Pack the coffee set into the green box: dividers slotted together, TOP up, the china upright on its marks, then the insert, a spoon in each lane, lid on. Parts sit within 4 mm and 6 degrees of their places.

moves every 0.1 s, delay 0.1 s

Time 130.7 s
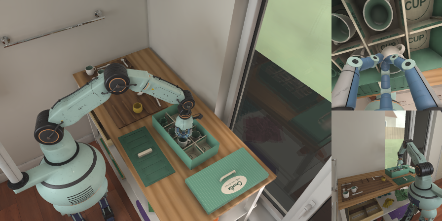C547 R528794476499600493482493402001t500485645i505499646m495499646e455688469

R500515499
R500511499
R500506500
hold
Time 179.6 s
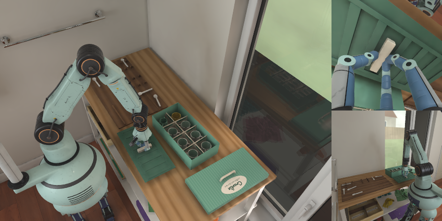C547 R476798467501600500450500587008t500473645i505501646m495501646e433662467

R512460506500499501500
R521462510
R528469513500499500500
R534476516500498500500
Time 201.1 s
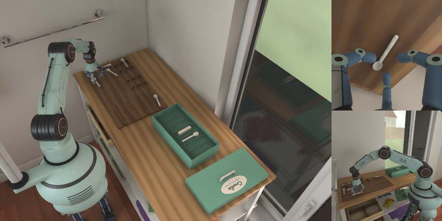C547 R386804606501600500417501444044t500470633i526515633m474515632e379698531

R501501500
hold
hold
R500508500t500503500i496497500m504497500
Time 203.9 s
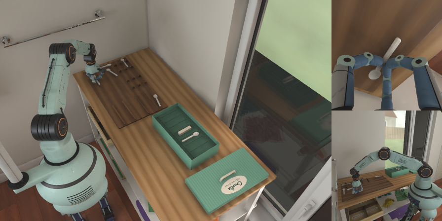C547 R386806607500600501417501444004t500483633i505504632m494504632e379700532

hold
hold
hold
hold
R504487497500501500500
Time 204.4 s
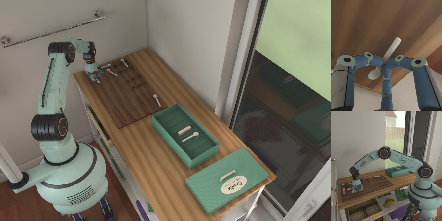C547 R386804607500600501417501444004t500483633i505504632m493504633e379698531

R511476491500503500500
R524477479500507500500
R536487469500510500500
R542493464500512500500
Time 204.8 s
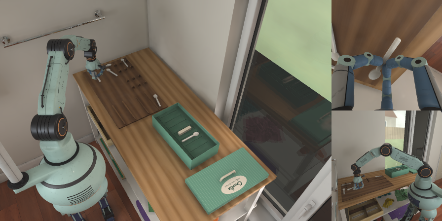C547 R391797602500600501414501448004t500483633i505504632m493504633e381690527

R543495463499512500500
R543496463499512500500
R542496464500512500500
R543496463500512500500
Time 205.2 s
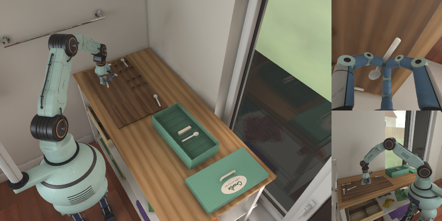C547 R410795586500600501406500465004t500483633i505504632m493504633e389679519

R542496464499512499500
R542496464499512499500
R542496464499512500500
R542497463499512500500
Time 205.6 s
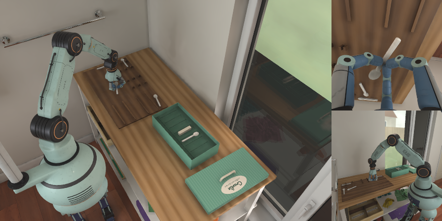C547 R429793570500600502401501483004t500483633i505504632m493504633e398672512

R543497463499512500500
R542496464500512499500
R542496465500512499500
R541496464499512500500
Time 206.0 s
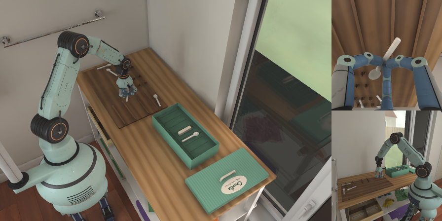C547 R448791553500600502400500502004t500483633i505504632m493504633e407669504

R542497464499512500500
R543497464499512499500
R543497463499512499500
R542496464500512500500
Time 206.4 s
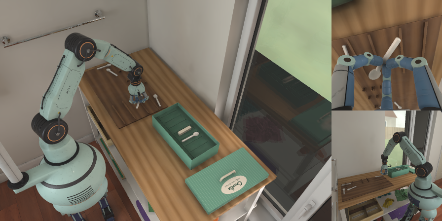C547 R466790537500600501402500520004t500483633i505504632m493504633e417668497

R542496464500512500500
R543497463499513499500
R543497464499513499500
R543497464500512499500
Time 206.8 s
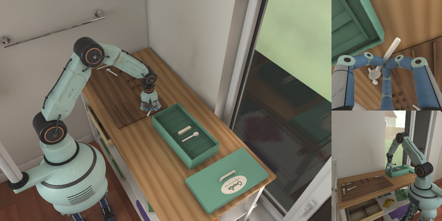C547 R485788520500600501408500538004t500483633i505504632m493504633e427669489

R543497463500512500500
R542497464500512500500
R542496465499512499500
R543496464499512499500
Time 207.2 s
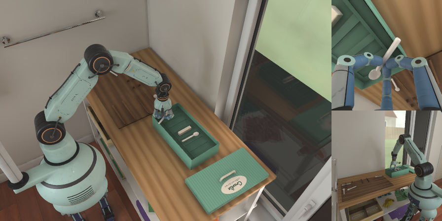C547 R504787504500600501416500555004t500483633i505504632m493504633e438673481

R543497463500512499500
R543497463500512500500
R543497464500512500500
R542497465500512499500
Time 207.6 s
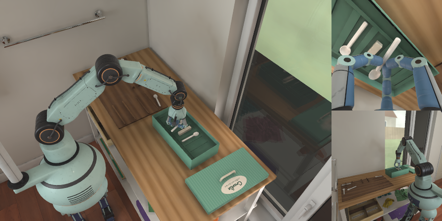C547 R523785487500600501428500569004t500483633i505504632m493504633e448680472

R540498466499511499500
R533505472499509499500
R524512480500507499500
R513512489
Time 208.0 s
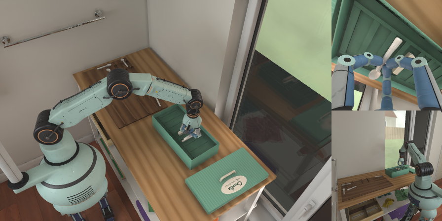C547 R539785473501600500440500580004t500483633i505504632m493504633e458691463

R504508497
R500504500
hold
hold
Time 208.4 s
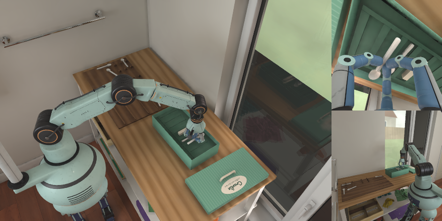C547 R543789470501600500443500582004t500483633i505504632m493504633e461696462

hold
R500509500499500502500
R500517499498500504500
R500520499498500503500
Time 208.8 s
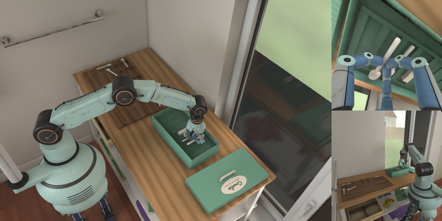C547 R542791470499600499442500582004t500483633i505504632m493504633e462697462

R500516500
R500508500
R500502500
hold
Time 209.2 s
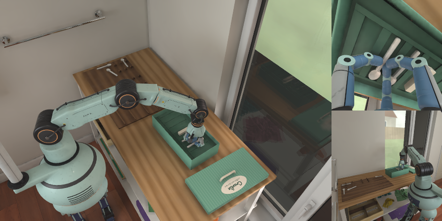C547 R543797470498600498442500582004t500483633i505504632m493504633e464703462

hold
Rt500503498i496497497m504498497
R500498500t500500501i499500500m501500500
R500497500t500498500i502501500m498501500
R500495500t500495500i504502500m496502500
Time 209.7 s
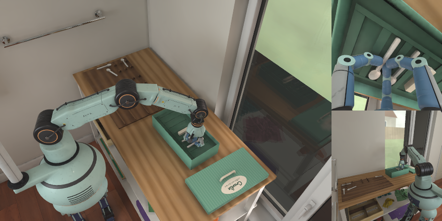C547 R543797470498600498442500582005t500483633i505504633m493504633e464702462

R500492500t500489500i513507499m488507499
R500488501t500485501i519510500m483510500
R497481504t500491500m485509500
R493477511t500497499
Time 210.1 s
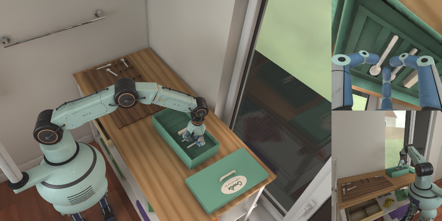C547 R543793470498600498442500582027t500473633i516510632m484509633e463700462

R482487528501500499500t500501500
R472502542501500498500t500501500
R472507542501501498500
R478507534
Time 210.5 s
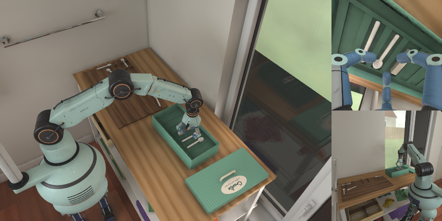C547 R536788481500600499443501582043t500470633i526515633m474515633e457691468

R488507518
R496507505501500500500
R500504501
hold
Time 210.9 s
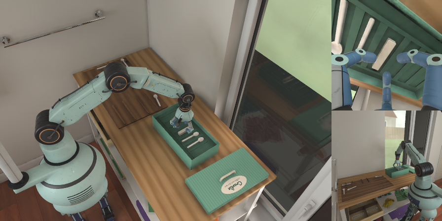C547 R530791490501600500443500582043t500470633i526515633m474515633e454689473

R500500500
hold
R500501500
R500506500
R500511500
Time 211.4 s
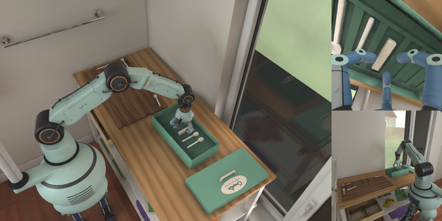C547 R530792490501600500443500582043t500470633i526515633m474515633e454689473

R500511500
R500509501
R499505502
R498501503
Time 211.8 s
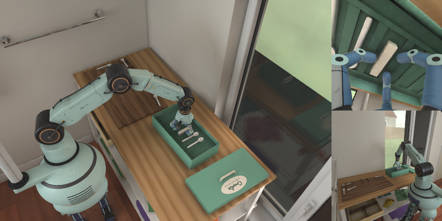C547 R530796491501600500443500582043t500470633i526515633m474515633e455691474

R498500503
R498500502
hold
hold
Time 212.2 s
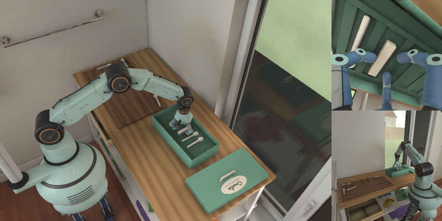C547 R529796492501600500443500582044t500470633i526515633m474515633e455691475

hold
R501498499t500513500i490494500m510494500
R501496499m511494500
R501492499t500501499i500500499m501500499
R500486500t500498497i501501498m499501498
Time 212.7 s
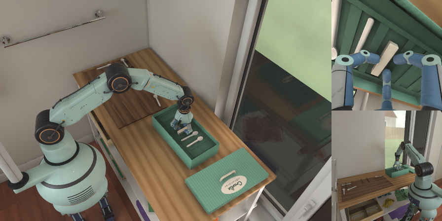C547 R529795491501600500443500582027t500478635i518511633m482511633e455691474

R499479502t500500496i500500497m500500497
R498474505499503500500t500508497i492495496m508495496
R491475519500514501500t500504501i497498501m503498501
R482481536500525501500t500503502i498499503m502499503
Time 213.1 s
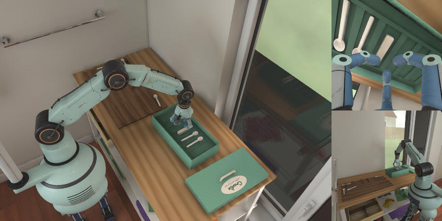C547 R528785493501600500447500585023t500480630i517510630m484510630e452686474

R476494547500533500500t500502502i499500503m500499503
R472506554500538500500t500500499i499500500m501499500
R472511556500539500500t500502500i498499500m501499500
R471513557500540500500t500501499i497498498m503498498
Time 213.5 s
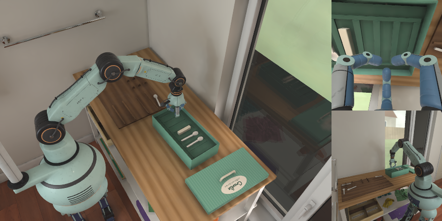C547 R518784515501600500495500600021t500481632i516509632m484509632e446683483

R472513556500541500500t500499500i501500500m500501500
R472512556501540500500t500501500i498498499m503499499
R472512556501540500500t500499501i501501501m499501501
R472513556501540500500t500502499i498499499m502499499
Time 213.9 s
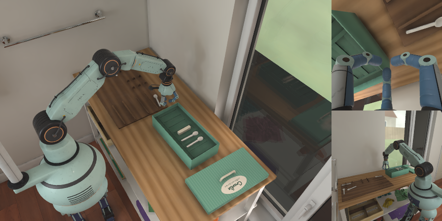C547 R505790540501600500554500584018t500482632i515508631m486508632e440688496

R472514555501539500500t500501501i501501501m499500501
R473517552501538500500
R482523537501527500500t500500501
R490528520501515500500
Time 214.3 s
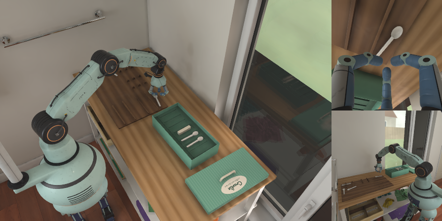C547 R494797563501600500590499543018t500483633i515509632m486508632e435697509

R496522508501507500500
R500511501
hold
R500501500
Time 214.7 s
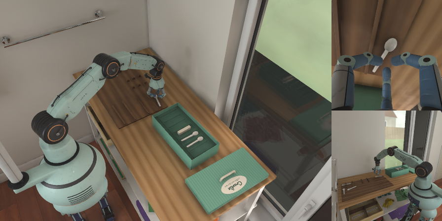C547 R492805566501600500594499534018t500483633i515509632m485508633e435704512

hold
R500500500
R500501499
R500508500
R500516500
R500518500
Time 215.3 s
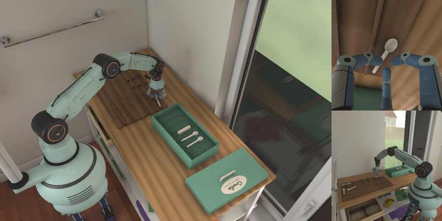C547 R492806566501600501594499534018t500483633i515509632m485508633e435705512

R500515500
R500508500
hold
R500501500
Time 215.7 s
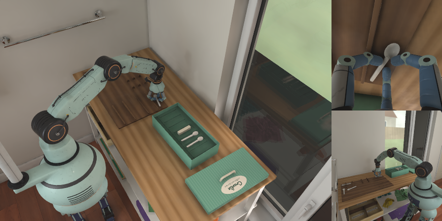C547 R492812566501600501594499534018t500483633i515509632m485508633e436709513

Ri500500501
Rt500505500i496498501m504498500
hold
Rt500505500i496498501m504498500
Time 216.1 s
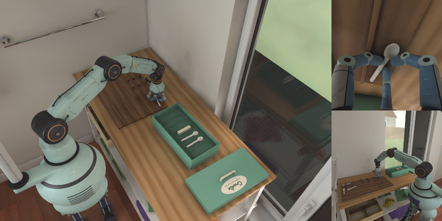C547 R492812566501600501594499534017t500484633i514508632m486508633e436709513

Rt500499500i496498501m504497500
Rt500498499i501500500m504497500
Ri501500500m505497500
Rm505496499
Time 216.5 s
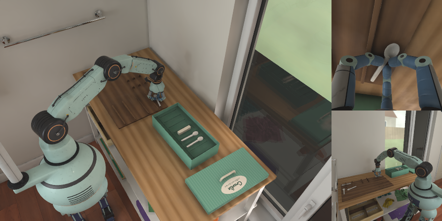C547 R492812566501600501594499534010t500485633i510506633m490506633e436709513

Rm505496499
Rt500502499i498499499m502498498
Rt500505498i495497497m503497496
Rt500506497i493496496m504496495
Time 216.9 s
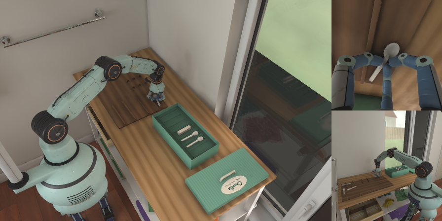C547 R492812566501600501594499534009t500483633i511507632m494505634e436709513

Rt500506497i494497496m505495495
Rt500506497i495496497m505494495
hold
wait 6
R500499500
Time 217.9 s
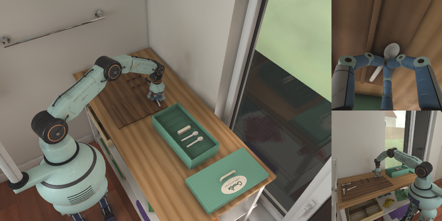C547 R492812566501600501594499534005t500485632i507505631m495505632e436709513

R500493500
R500487500
R500482500
R500480500t500507496m504494496
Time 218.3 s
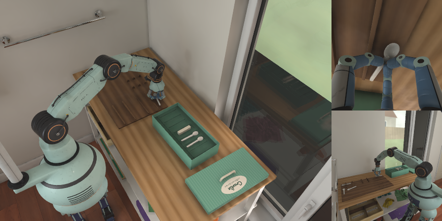C547 R492808566501600501594499534005t500485633i507505631m495505632e435707513

R500487500
hold
hold
hold
R501486499500501500500
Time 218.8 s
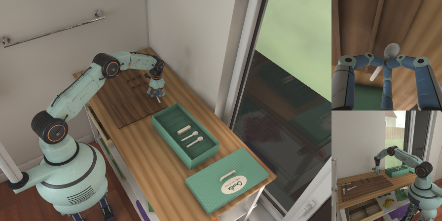C547 R492804566501600501594499534005t500485633i507505631m495505632e435704512

R503472496500503500500i496496496m503493496
R508463486500508500500
R513462475500513500500
R519471464500520501500
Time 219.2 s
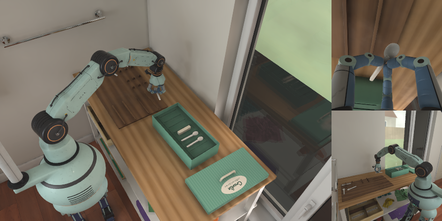C547 R494794564501600501596499528005t500485633i507505631m495505632e434697509

R523485457500524501500
R525495453500526500500
R525499452500527500500
R525500453499527500500m502493497
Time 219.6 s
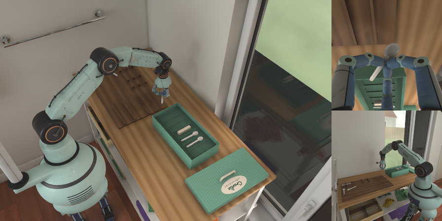C547 R503785546501600502600499494005t500485633i507505631m495505632e437688499

R525501453499527500500
R525501452500527500500
R525501453500526500500
R526501452500527499500
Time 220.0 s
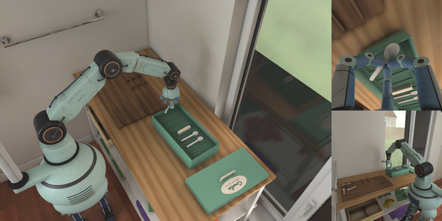C547 R514786524501600501589500454005t500485633i507505631m495505633e443685490

R525501453500526499500
R522501459500523499500
R517501468499518500500
R510503482499510500500
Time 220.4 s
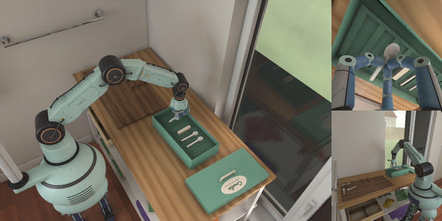C547 R524786505502600502565500424005t500485633i507505631m495505633e449685480

R503505494
R500504500
hold
hold
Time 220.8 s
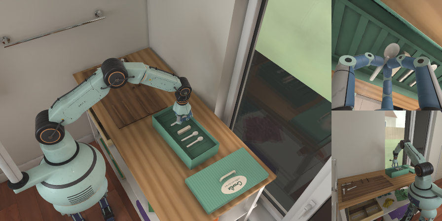C547 R527788500502600501558500419005t500485633i507505631m495505633e451687478

hold
R499507500499501501500
R499514500498502502500
R499516500499501502500
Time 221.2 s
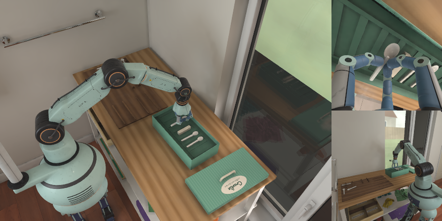C547 R527790500501600500558499418005t500485633i507505631m495505633e451687478

R500513501
R500512500
R500510500
R500507500
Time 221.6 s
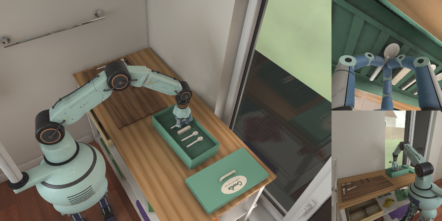C547 R527796500500600499557500418005t500485633i507505631m495505633e453691479

hold
hold
R500499500t500505496i497497496m502496498
R500498500499500501500t500502499i499499499m500498500
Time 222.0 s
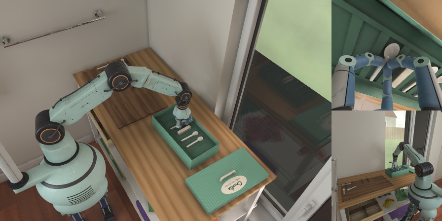C547 R527797500500600499557500418005t500485633i507505631m495505633e454692479

R500497500t500499500i501501500m499500500
R500496500500500500500t500496500i503502500m497502500
R500492500t500494500i505503500m495503499
R500488500t500484501i515508501m482510500
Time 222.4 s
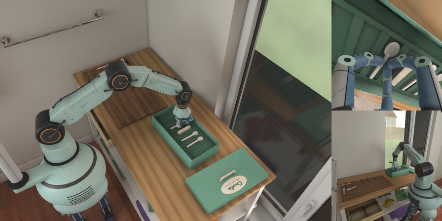C547 R527795500499600499557499418009t500482632i509507631m493506633e454692479

R500481500t500488500i515508501m482509500
R498476503500496500500t500492500i513506501
R488475512500483500500
R479478521500470500500m497501500
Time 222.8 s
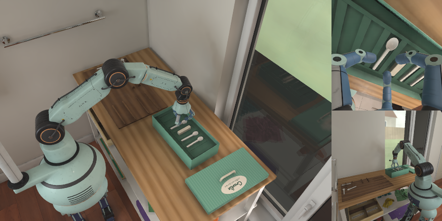C547 R526786501500600499562499422041t500470633i524514632m476515633e451688478

R473489527500461501500t500501500
R470501531501456501500
R469507532501455501500
R470508531500455501500
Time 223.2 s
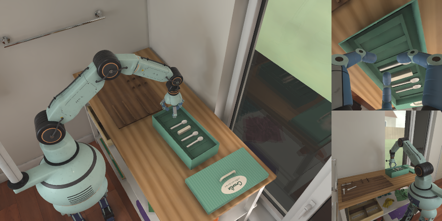C547 R514783513500600499596500471043t500470633i526515632m474515633e443681484

R469508531500455501500
R469507531501456501500
R469507530501456501500
R470508530501455501500
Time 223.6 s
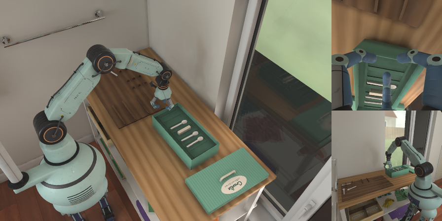C547 R500787527500600499593500538043t500470633i526515632m474515633e436679491

R469508532501454501500
R469508532501455501500
R470508530501456500500
R470508531501454500500
